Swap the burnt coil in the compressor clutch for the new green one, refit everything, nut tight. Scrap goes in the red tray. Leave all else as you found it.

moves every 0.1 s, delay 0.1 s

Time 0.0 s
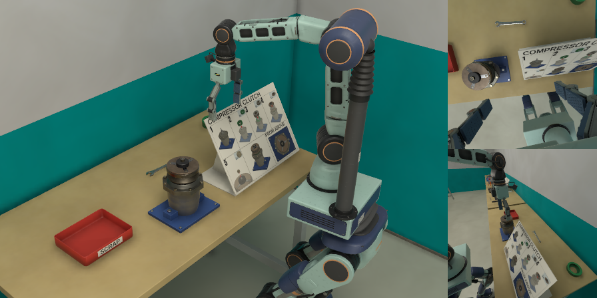C532 R502737691499600500555500583138e585660661

hold
B501503496
B505510487
B510518476
B514524468
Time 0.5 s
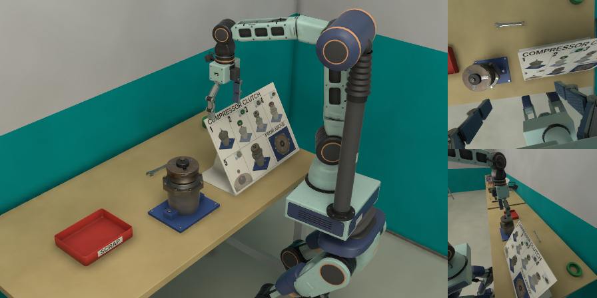C532 R501737692499600500558500582138e584660661

B514525466
B512522470
B509516479
B504507490
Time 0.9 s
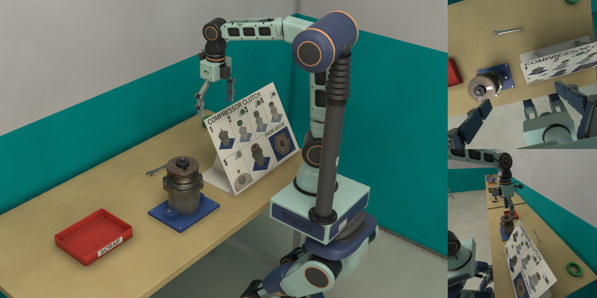C532 R494737696499600500565500576138e573660657

hold
hold
hold
hold
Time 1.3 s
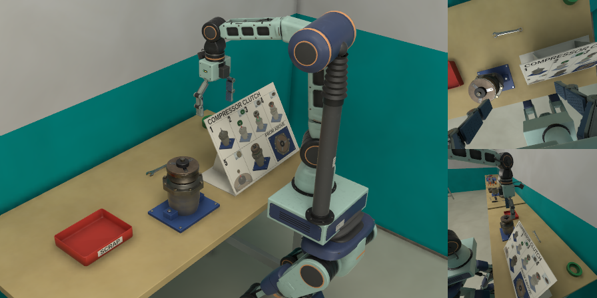C532 R494737696499600500566500575138e572660656

hold
R495502493500512500460
R489504486500525500460
R485505481500532499460
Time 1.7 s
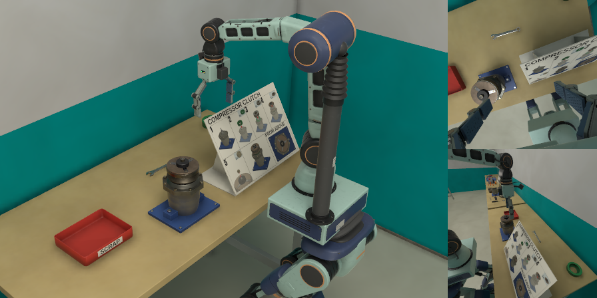C532 R492737694499600500575500566134e571660656

R484506480500536500460
R483506479500538500460
R484506479500537500460
R483506479500537500460
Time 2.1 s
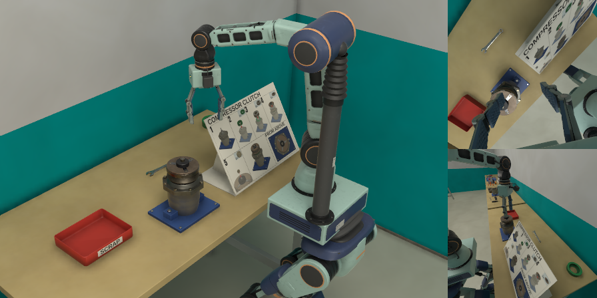C532 R485740686500600501598500518080e568660656

R483507479500537500460
R481507477500538501473
R480509475500538501500
R480511475500538500500
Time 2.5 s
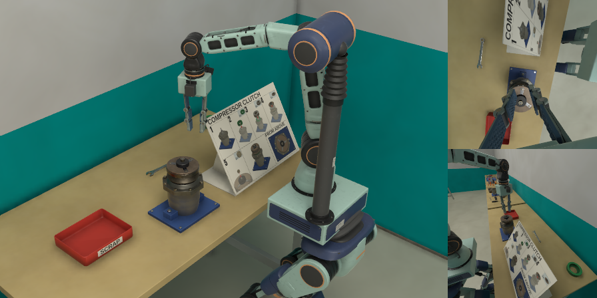C532 R477743676500600501593500462032e562661656

R481514476500538500500
R482518477500538501500
R485521480500537501500
R490521487500531500500
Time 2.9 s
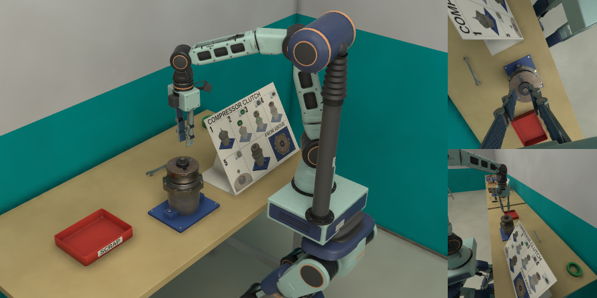C532 R469750665500600500557500418032e555663655

R495517494500523500500
R499510499500512501500
R500503500
hold
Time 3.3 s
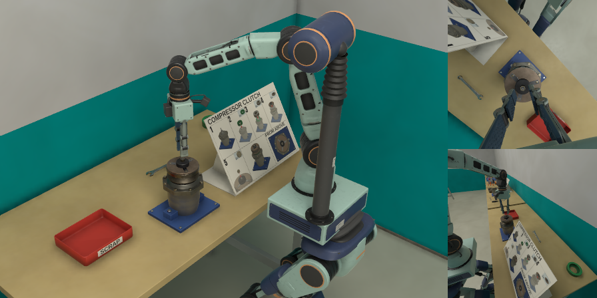C532 R467756663500600500532500405032e551664654

hold
R500506500500499500494
R500512499
R500514499500499500500
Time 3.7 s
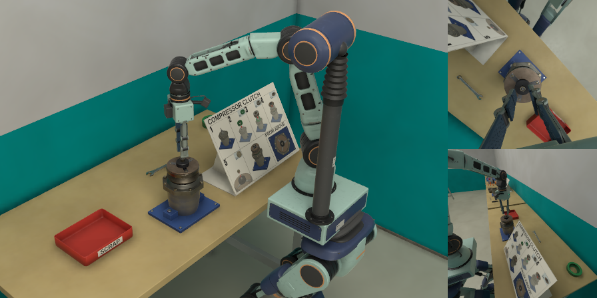C532 R467757663500600500533500406027e551664654

R501513499
R501512500
R500510500
hold
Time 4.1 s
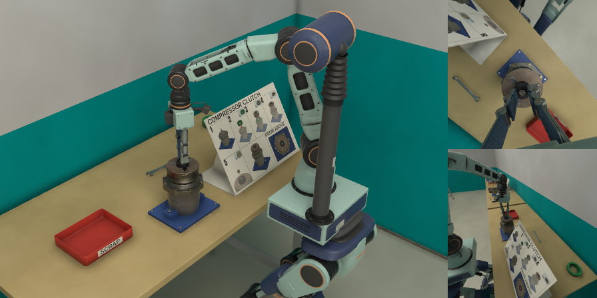C532 R467763663500600500534500406026e549664654

R500501500
R500501500500500500481
hold
hold
hold
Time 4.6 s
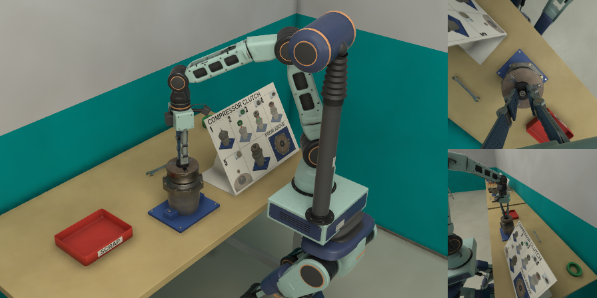C532 R467764663500600500533500406018e549664654

hold
hold
hold
hold
R500500500499477500500
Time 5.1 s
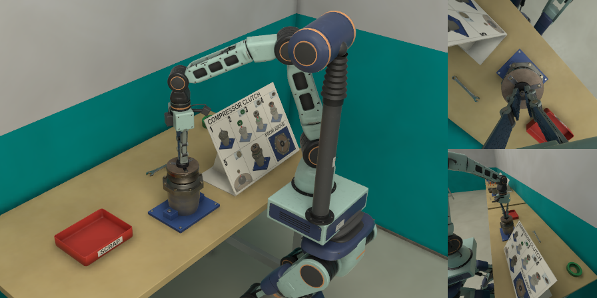C532 R467764663500600500533500406012e549664654

R500500500499455500500
R500500500500447500500
R500500499500446500500
R500500499499447500500
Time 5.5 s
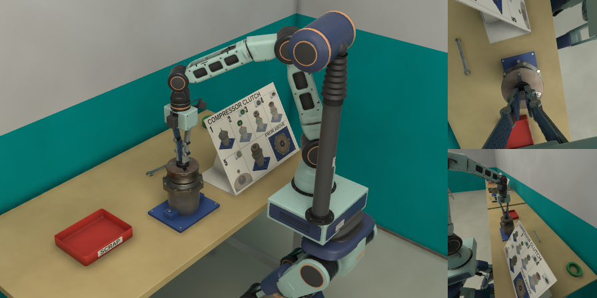C532 R467764663500600501583501444012e549664655

R501500499499447500500
R501500499499447500500
R501500499499447500500
R501500499499447499500
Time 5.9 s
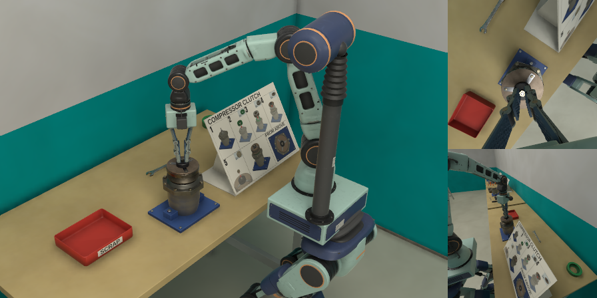C532 R467764663499600500598501522012e549664657

R501500499500447499500
R502500499500447500500
R502500499499447500500
R502500499499446499500
